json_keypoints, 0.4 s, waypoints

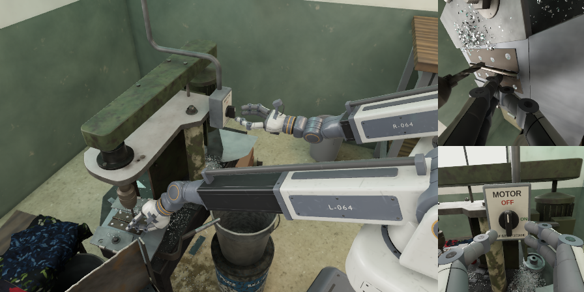R 654 -52 946, 95 31 -1, 31 -95 0, 39, tips 0 -29 145, 12 28 146, -12 28 146. L 725 395 698, 51 43 -75, -81 -6 -59, 0, tips 0 -22 140, 12 -21 157, -12 -22 158. Camera 94 671 1550, 53 -57 -63, -74 -67 -3
{"right": {"points": [539.3, -88.5, 946.7, 644.5, -23.5, 945.6, 662.6, -80.0, 945.6], "thumb": [0.0, -28.6, 145.2], "index": [11.5, 27.9, 146.2], "middle": [-11.5, 27.8, 146.2]}, "left": {"points": [663.4, 344.0, 787.0, 716.8, 394.6, 691.7, 733.0, 395.8, 703.5], "thumb": [0.0, -21.6, 139.9], "index": [11.5, -21.0, 157.3], "middle": [-11.5, -22.4, 157.6]}}

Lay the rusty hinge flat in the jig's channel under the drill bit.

{"right": {"points": [539.4, -88.3, 946.7, 644.5, -23.2, 945.5, 662.7, -79.9, 945.5], "thumb": [0.0, -28.9, 145.2], "index": [11.5, 28.2, 146.2], "middle": [-11.5, 28.2, 146.2]}, "left": {"points": [667.4, 346.0, 785.4, 720.0, 396.8, 689.7, 736.2, 398.0, 701.3], "thumb": [0.0, -32.6, 130.9], "index": [11.5, -9.4, 154.8], "middle": [-11.5, -19.1, 156.5]}}
